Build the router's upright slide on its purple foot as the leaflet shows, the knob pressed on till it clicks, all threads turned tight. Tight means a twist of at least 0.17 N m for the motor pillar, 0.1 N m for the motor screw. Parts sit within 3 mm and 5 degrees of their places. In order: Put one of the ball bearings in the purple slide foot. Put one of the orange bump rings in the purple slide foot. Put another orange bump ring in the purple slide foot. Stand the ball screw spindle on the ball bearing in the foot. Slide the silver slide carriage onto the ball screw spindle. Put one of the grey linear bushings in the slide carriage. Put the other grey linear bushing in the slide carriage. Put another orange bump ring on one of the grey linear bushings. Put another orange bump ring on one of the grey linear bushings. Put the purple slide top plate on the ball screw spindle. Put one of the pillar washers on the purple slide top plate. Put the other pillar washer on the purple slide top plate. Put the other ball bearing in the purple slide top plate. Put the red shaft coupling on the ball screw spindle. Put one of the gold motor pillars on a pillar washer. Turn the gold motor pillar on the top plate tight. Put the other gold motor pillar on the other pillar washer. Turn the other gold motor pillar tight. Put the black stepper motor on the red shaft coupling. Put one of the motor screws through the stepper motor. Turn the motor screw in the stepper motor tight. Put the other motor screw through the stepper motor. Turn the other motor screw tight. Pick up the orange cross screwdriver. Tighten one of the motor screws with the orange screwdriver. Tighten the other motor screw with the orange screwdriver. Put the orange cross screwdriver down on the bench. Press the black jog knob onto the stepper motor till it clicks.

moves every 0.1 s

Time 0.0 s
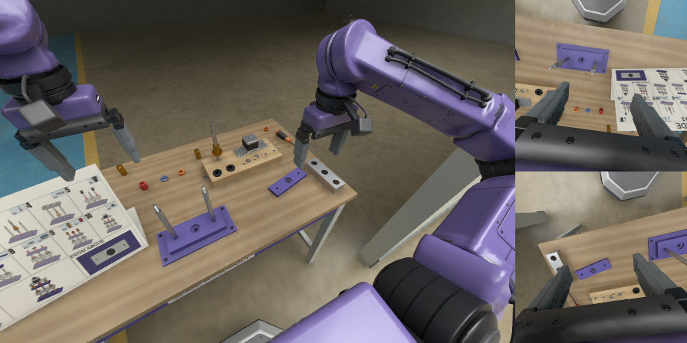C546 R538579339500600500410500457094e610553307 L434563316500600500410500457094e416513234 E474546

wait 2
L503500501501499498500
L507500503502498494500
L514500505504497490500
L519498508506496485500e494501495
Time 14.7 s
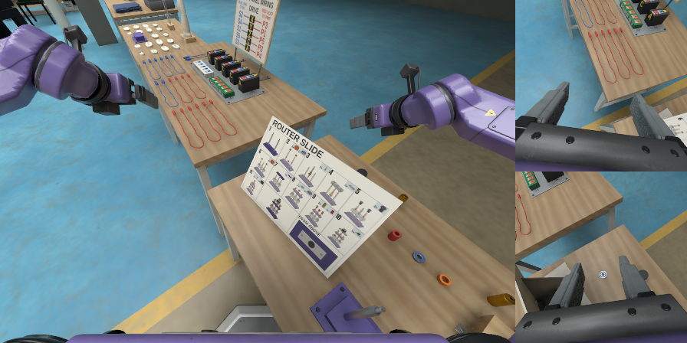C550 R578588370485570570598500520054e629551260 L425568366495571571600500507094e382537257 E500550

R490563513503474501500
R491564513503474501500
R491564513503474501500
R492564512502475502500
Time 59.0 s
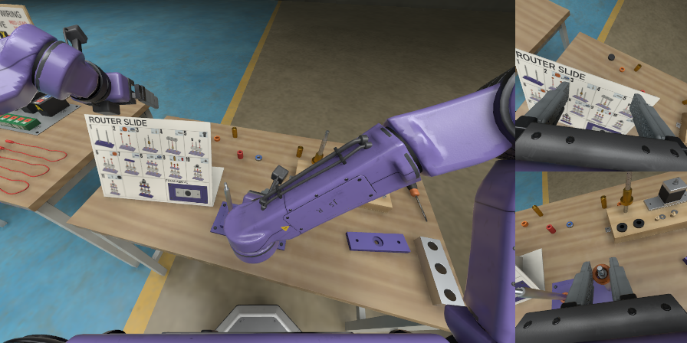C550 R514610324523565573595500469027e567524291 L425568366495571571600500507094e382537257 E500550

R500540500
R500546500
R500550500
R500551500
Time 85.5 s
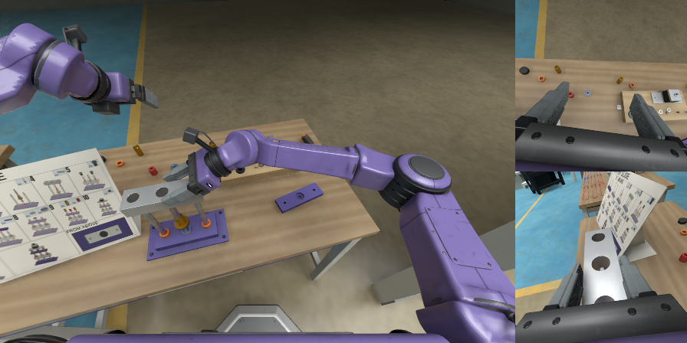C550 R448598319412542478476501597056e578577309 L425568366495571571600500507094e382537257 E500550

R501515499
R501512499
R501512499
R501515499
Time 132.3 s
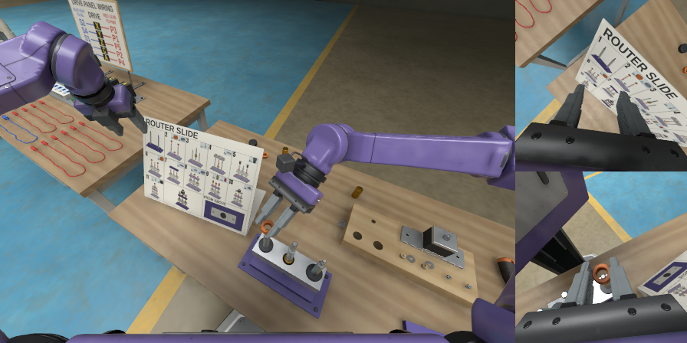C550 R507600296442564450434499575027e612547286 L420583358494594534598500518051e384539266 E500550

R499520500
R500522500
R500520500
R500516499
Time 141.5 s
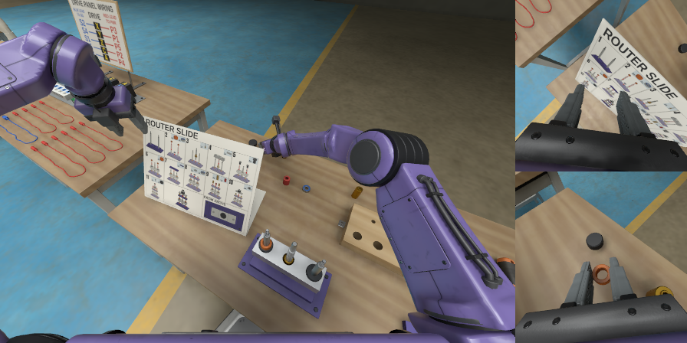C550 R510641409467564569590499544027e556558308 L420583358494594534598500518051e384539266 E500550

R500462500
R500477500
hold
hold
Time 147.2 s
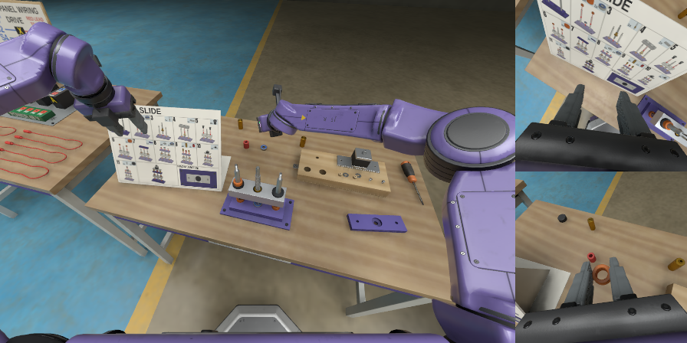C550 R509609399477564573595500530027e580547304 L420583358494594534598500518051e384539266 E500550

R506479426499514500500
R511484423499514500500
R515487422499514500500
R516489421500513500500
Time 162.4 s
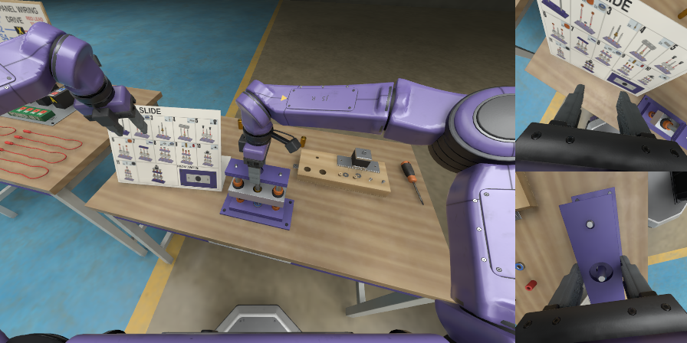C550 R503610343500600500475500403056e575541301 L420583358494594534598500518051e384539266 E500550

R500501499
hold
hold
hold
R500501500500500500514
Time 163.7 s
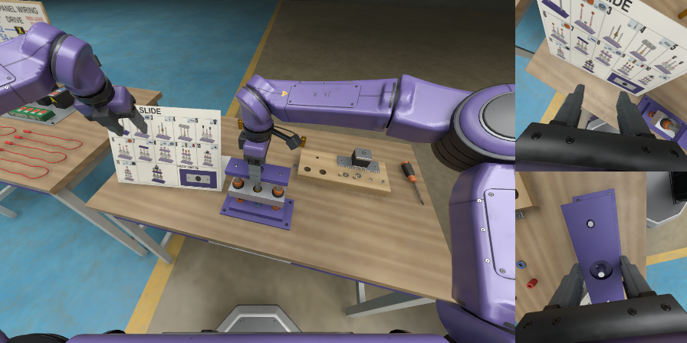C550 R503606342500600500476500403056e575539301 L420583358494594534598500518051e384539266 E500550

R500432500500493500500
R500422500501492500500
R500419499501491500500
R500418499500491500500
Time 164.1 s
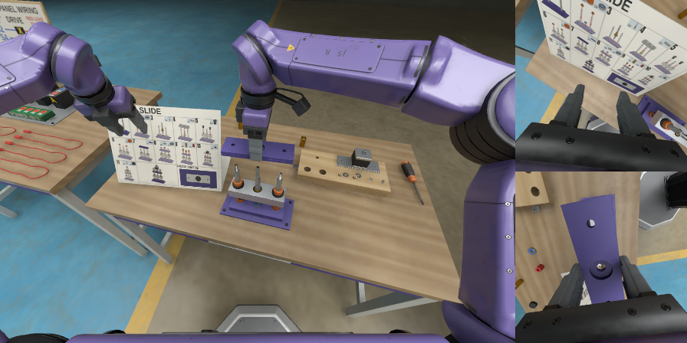C550 R503584343500600500484500401056e573531296 L420583358494594534598500518051e384539266 E500550

R502420497500491500500
R507424496500490500500
R518439491500490500500
R531458487500489500500
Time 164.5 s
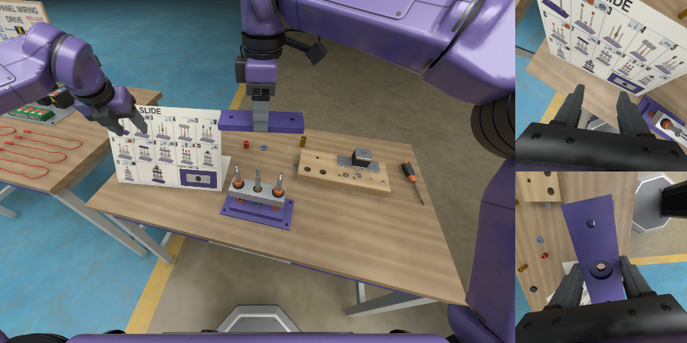C550 R506562341500600500494500400056e570523290 L420583358494594534598500518051e384539266 E500550

R546485481500489500500
R558508477500490500500
R564524475500490500500
R566533473500491500500
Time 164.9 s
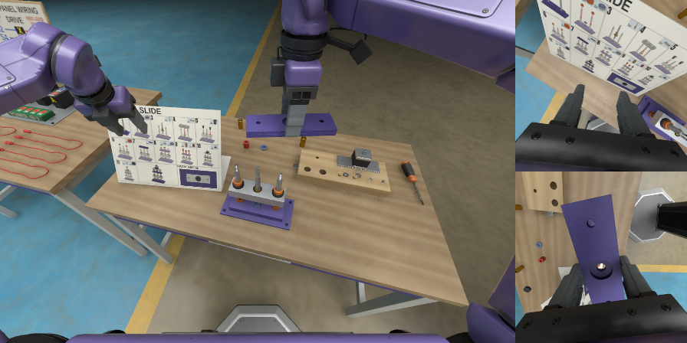C550 R522564335500600501505501400056e584522284 L420583358494594534598500518051e383539266 E500550

R566536473499491500500
R565538472499491500500
R565538472499490500500
R565539473499490500500
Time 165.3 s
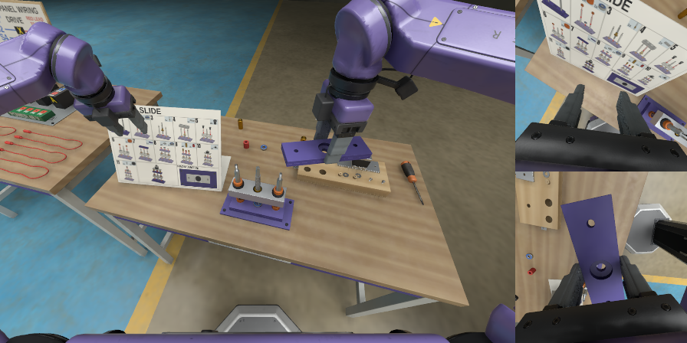C550 R539573328499600500513500401056e605528277 L420583358494594534598500518051e384540266 E500550

R566540479500490499500
R566542487500490499500
R563543501500490499500
R559544516499490500500
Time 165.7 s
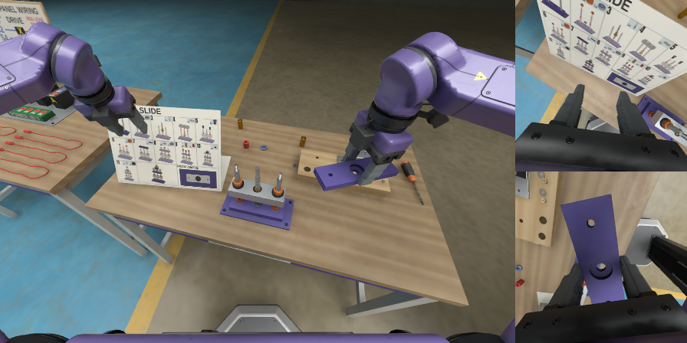C550 R561587324499600501525501403056e620538267 L420583358494594534598500518051e383540266 E500550

R553543532499490500500
R549542544500490499500
R545540551500490499500
R543539555501491499500
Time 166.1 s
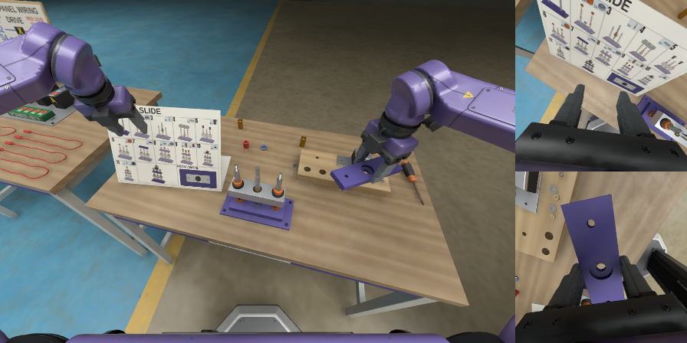C550 R575600336499600499535500406056e624545267 L420583358494594534598500518051e383540266 E500550

R542539556501491499500
R542539557501491499500
R542540557501491499500
R541540557501491500500
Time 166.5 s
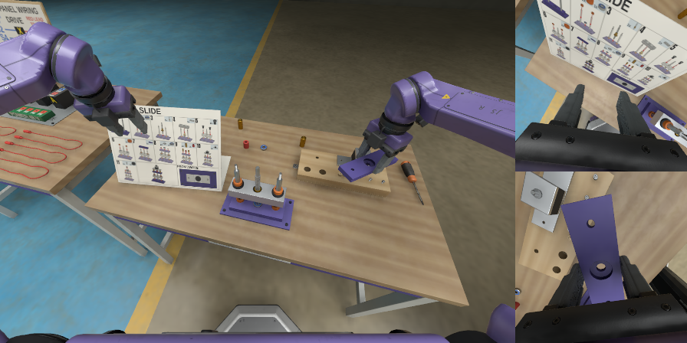C550 R588611353500600499543499410056e620547275 L420583358494594534598500518051e383539266 E500550

R537544552501491500500
R533547546501491499500
R526548536501492499500
R519548527501492499500
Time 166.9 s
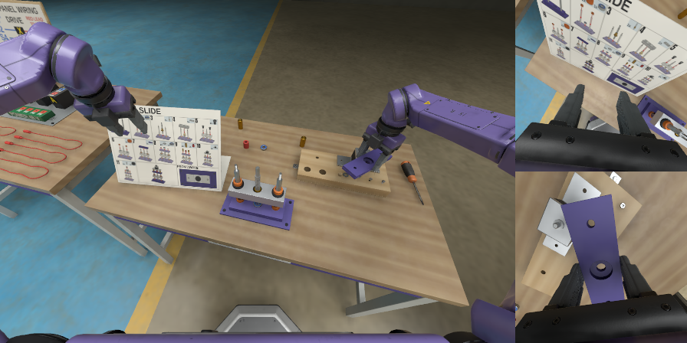C550 R597625367500600499551499414056e615553286 L420583358494594534598500518051e383539265 E500550

R513547518501493499500
R508547511501494500500
R504542506501495500500
R503542501
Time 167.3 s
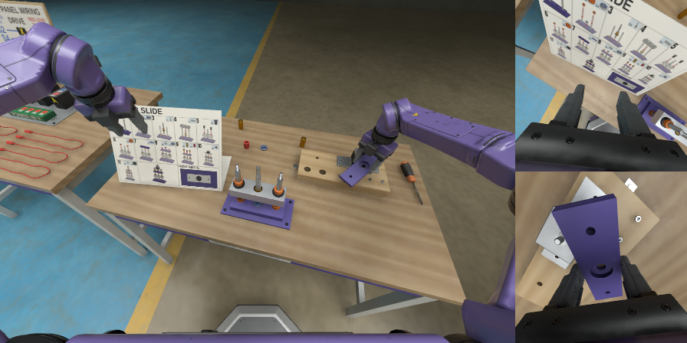C550 R600635372500600502557501418056e614559292 L420583358494594534598500518051e385540268 E500550

R504537502
hold
hold
R503517502498500498500
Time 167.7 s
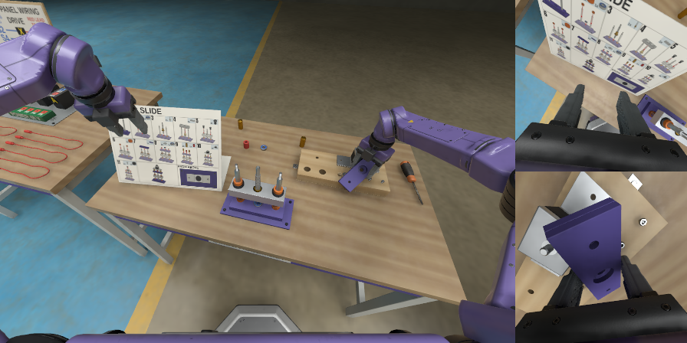C550 R600641371499600501557501418057e613562292 L420583358494594534598500518051e384540267 E500550

R501510503
hold
R501509503
R501506503
R501502503
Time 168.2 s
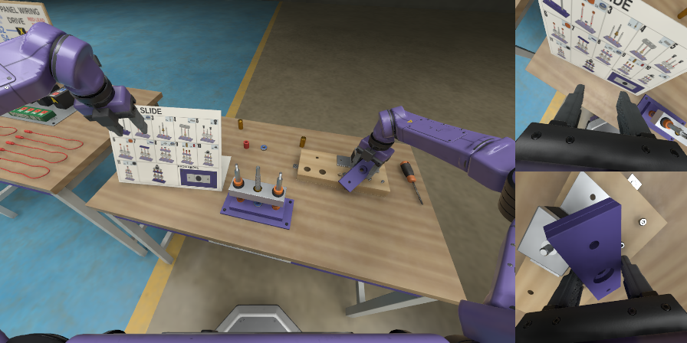C550 R600641371499600500557501418057e612562292 L420583358494594534598500518051e384540267 E500550

R501497503
R501492503
R500483503
R500474502
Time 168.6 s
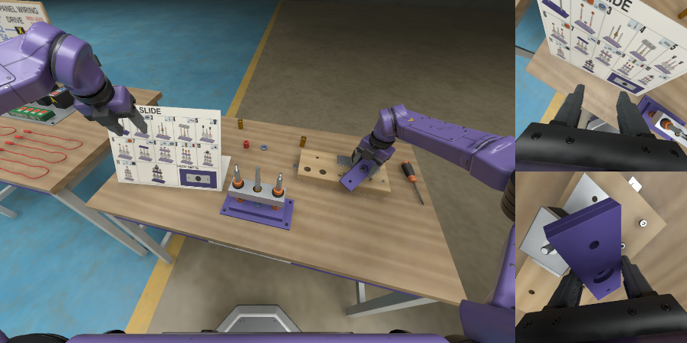C550 R600640371500600500558500418057e612561291 L420583358494594534598500518051e383539266 E500550

R499467500
R499463499
R499463499
R500464500
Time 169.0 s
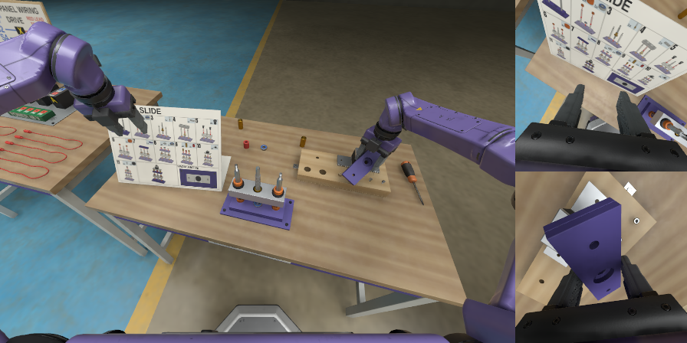C550 R600629371500600500557500418057e612557290 L420583358494594534598500518051e384539266 E500550

R500467500
R499471500
R499479499
hold
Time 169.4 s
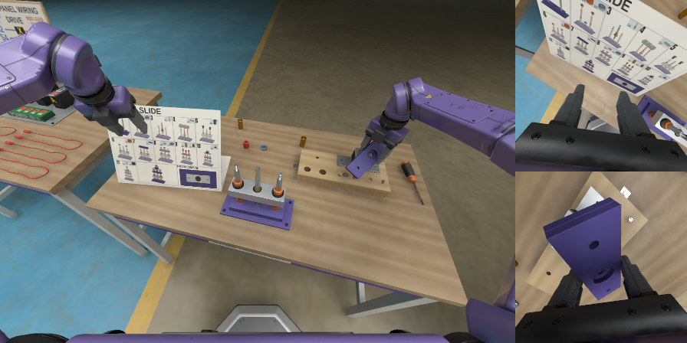C550 R600621371500600500557500418057e612553289 L420583358494594534598500518051e383539266 E500550

hold
hold
hold
R498491499499501500500
R495483498498503501500
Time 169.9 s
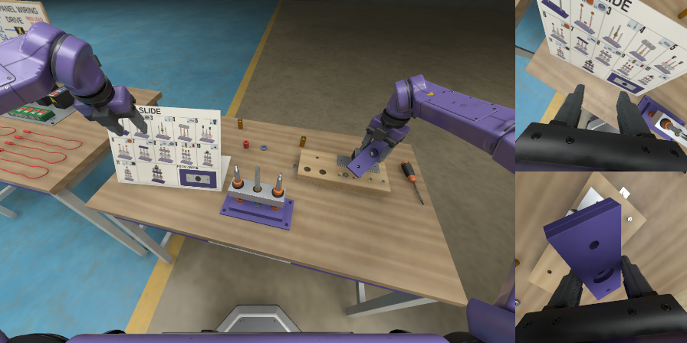C550 R600619371500600500557500418057e612553288 L420583358494594534598500518051e383539266 E500550

R485471495495507502500
R474464491493511503500
R462461487492514504500
R454463484491516505500
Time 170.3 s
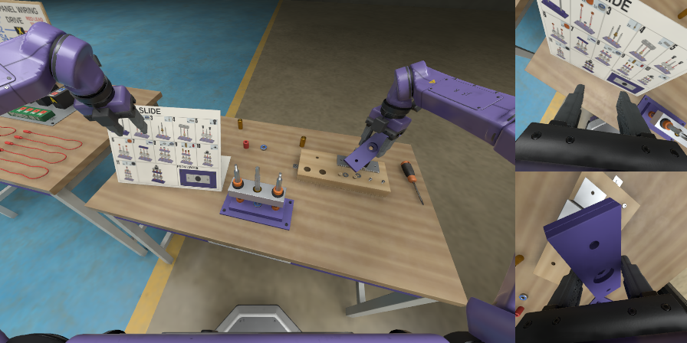C550 R594611369497600494550497413057e609549289 L420583358494594534598500518051e383539266 E500550

R447466482490516506500
R444469481490516506500
R443471481490516506500
R442473481490516506500
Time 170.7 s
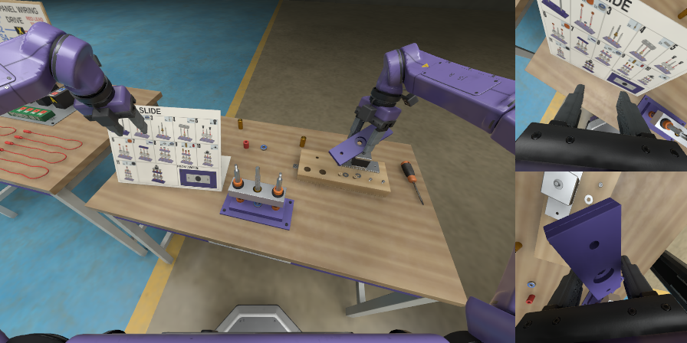C550 R579601364490598486535490407057e605545290 L420583358494594534598500518051e383539266 E500550

R441474481490516507500
R440476480490516507500
R439479480491516507500
R439483480491516507500
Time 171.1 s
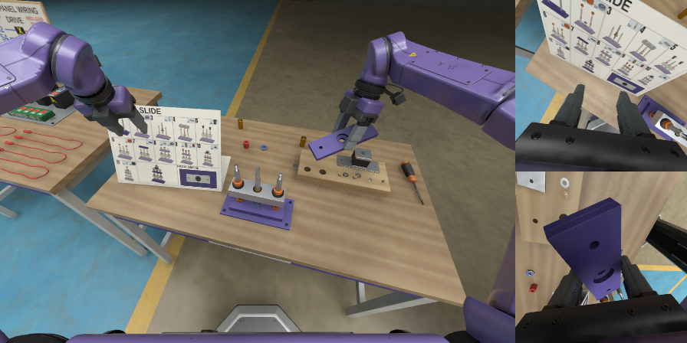C550 R561594358480596479520483403057e602543291 L420583358494594534598500518051e384539266 E500550

R438488480491516508500
R437492480492516509500
R437498480492516509500
R437502481493517509500
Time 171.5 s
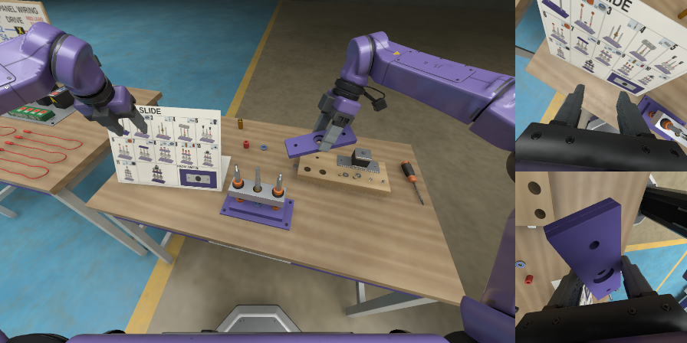C550 R542592353469592475505476403057e600543293 L420583358494594534598500518051e384539266 E500550

R437505481493516510500
R437507482493516510500
R437508482493516510500
R438509482493516510500
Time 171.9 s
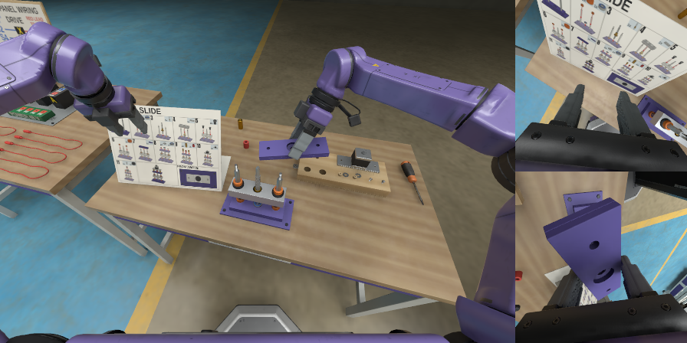C550 R524594348457587475492469405057e599547295 L420583358494594534598500518051e384539266 E500550

R440511482494516510500
R445513483495514509500
R456514487496511507500
R469514491497508505500
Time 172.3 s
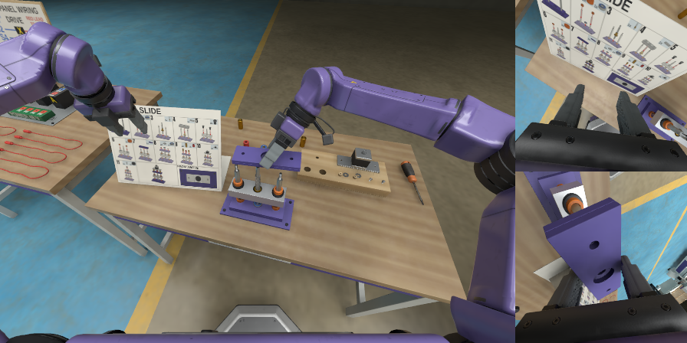C550 R507598343446581478481462409057e598550298 L420583358494594534598500518051e384539266 E500550

R482510495498505504500
hold
hold
hold
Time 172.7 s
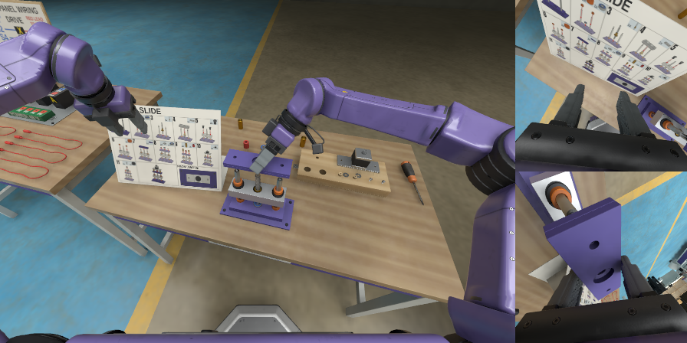C550 R502600342443579479478460411057e597552299 L420583358494594534598500518051e384539266 E500550

hold
R500502500
R500505500
R501508500500501500500
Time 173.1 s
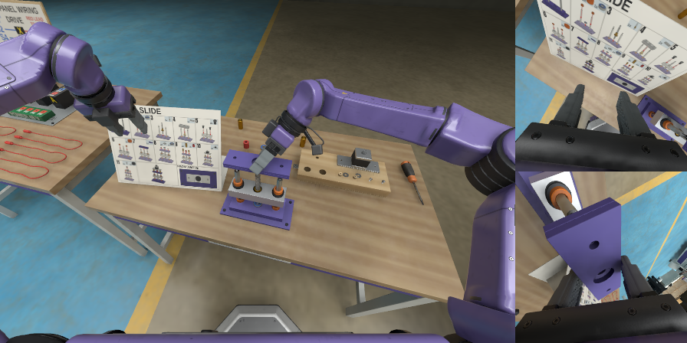C550 R502601342442579479478460411057e597552299 L420583358494594534598500518051e384539266 E500550

R501508500
R501508500
R500507500
R500507500
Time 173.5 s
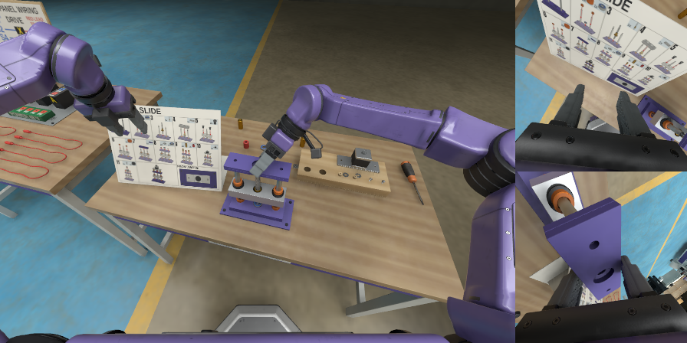C550 R502604342442579479477460411057e598553299 L420583358494594534598500518051e384539266 E500550

R500507500
hold
hold
hold
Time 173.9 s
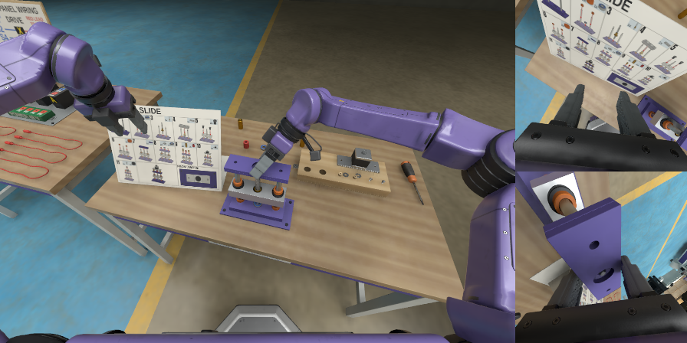C550 R502606342442579479477460411057e598554299 L420583358494594534598500518051e384539266 E500550

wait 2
R501505499
R501511499
R501516499
R500515500
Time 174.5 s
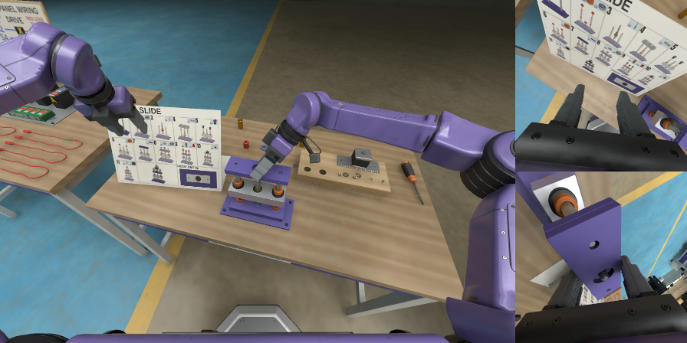C550 R502609342442579479477460411057e598555300 L420583358494594534598500518051e384539266 E500550

R500510500
hold
hold
hold
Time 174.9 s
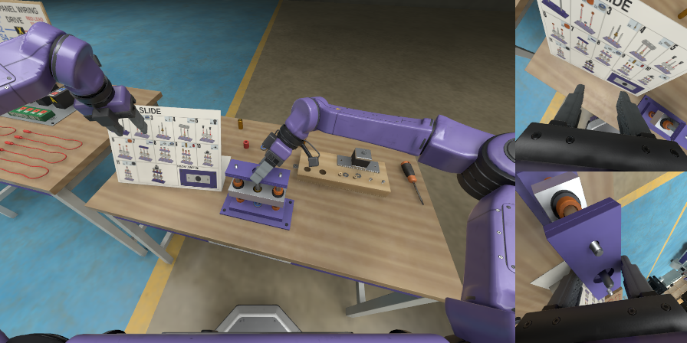C550 R502611342442579479477460411057e598556300 L420583358494594534598500518051e384539266 E500550

R500501499500500500517
hold
hold
hold
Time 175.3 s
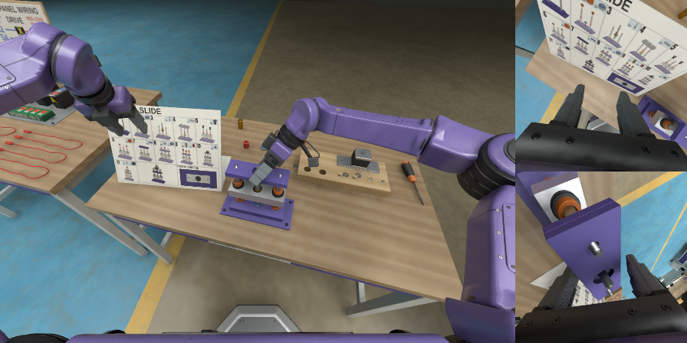C550 R502612342442579480477460411074e598557300 L420583358494594534598500518051e384540266 E500550

R501499500
R504494501
R509488503
R517480506500499500500
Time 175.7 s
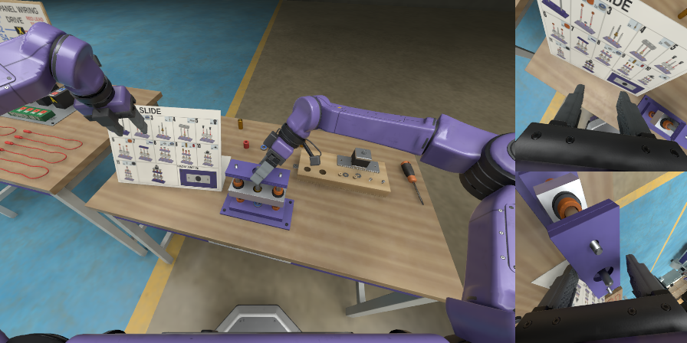C550 R503610342442579479477460411074e598556300 L420583358494594534598500518051e384539266 E500550

R526476508501498499500
R539476511502494497500
R552478514504490494460
R562481516505486492460
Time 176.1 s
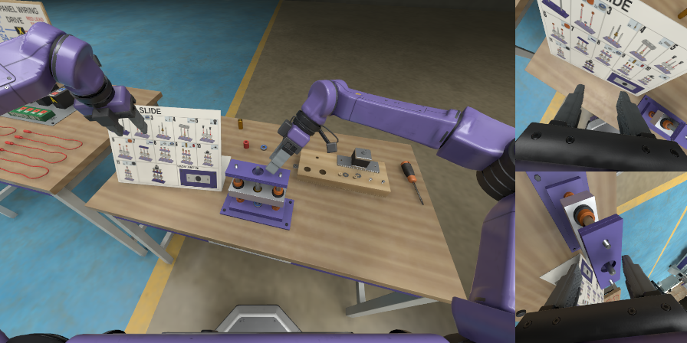C550 R515603346446581478481463409047e601553297 L420583358494594534598500518051e384539266 E500550

R569482518505484491469
R572483518505483490500
R574484519506483490500
R575487519506483489500
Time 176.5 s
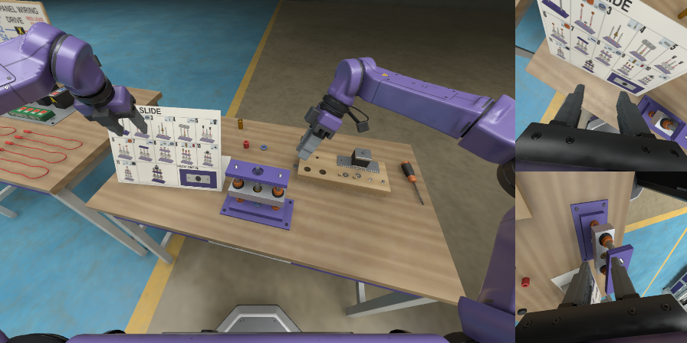C550 R536598351458587475494470405031e603549294 L420583358494594534598500518051e384539266 E500550

R575491520507483490500
R576498520507482490500
R576506520508482490500
R575514520508482490500
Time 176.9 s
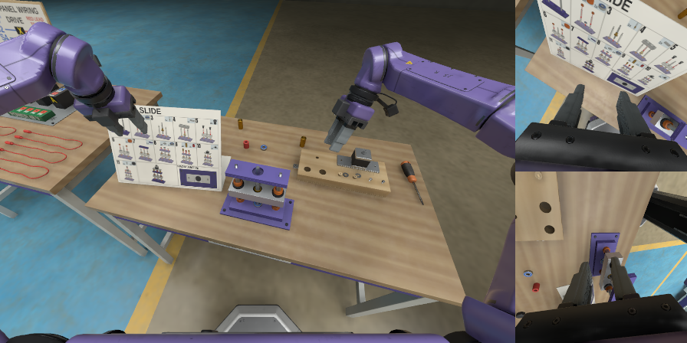C550 R558597357471593476509477403031e604546292 L420583358494594534598500518051e384539266 E500550

R574520520509483491500
R573525520509483491500
R572528520509483492500
R569533520510482492500
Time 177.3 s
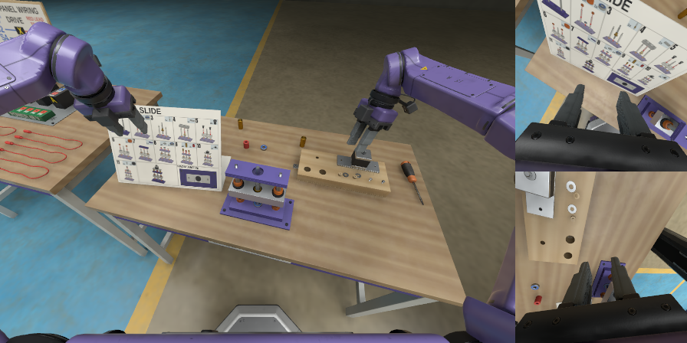C550 R580604363482596480524485404031e606547292 L420583358494594534598500518051e384539266 E500550

R564537519510482492500
R553541516510483492500
R542543512509485493500
R530544509508487494500
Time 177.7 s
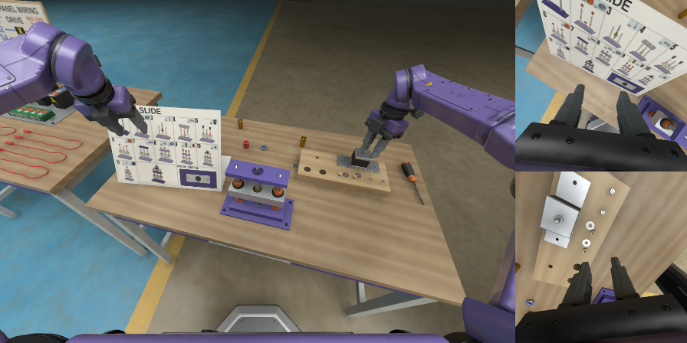C550 R595616368492599487539492408031e608552292 L420583358494594534598500518051e383540266 E500550

R521545507507488495500
R513546505507489496500
R508547503507489497500
R504547502507490497500
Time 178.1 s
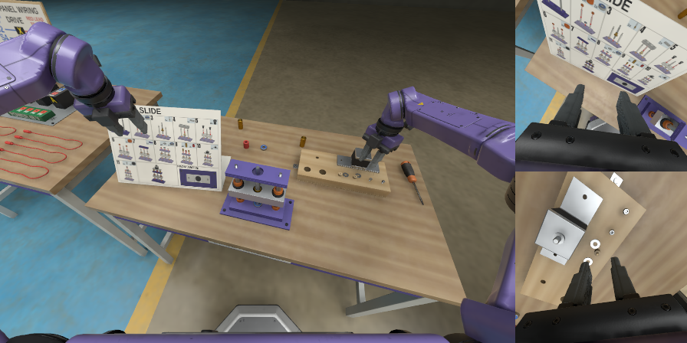C550 R600630369497600494549496413031e611557291 L420583358494594534598500518051e384539266 E500550

R502546502507491497500
R500540501506492498500
R500532501505493498500
R500520501
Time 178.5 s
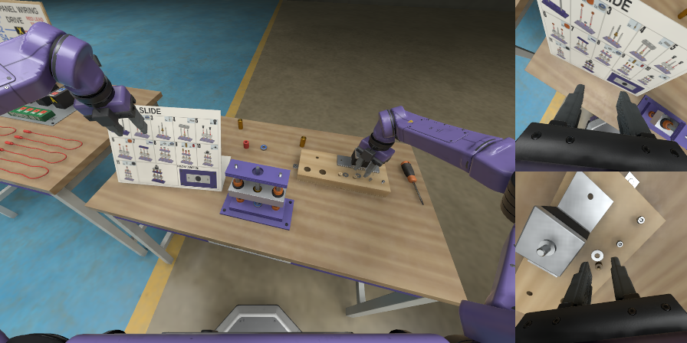C550 R600642370500600499556499417031e613562291 L420583358494594534598500518051e383539266 E500550

R500511500
R500504500
hold
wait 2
R501503503
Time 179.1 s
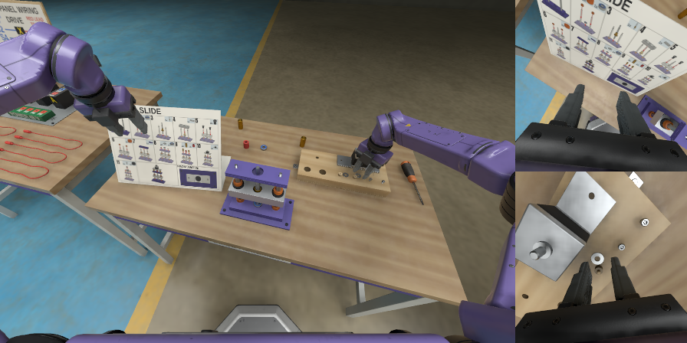C550 R600643370500600500558500418031e613563291 L420583358494594534598500518051e384539266 E500550

R502506506
R502510507
R502512505
R501513503
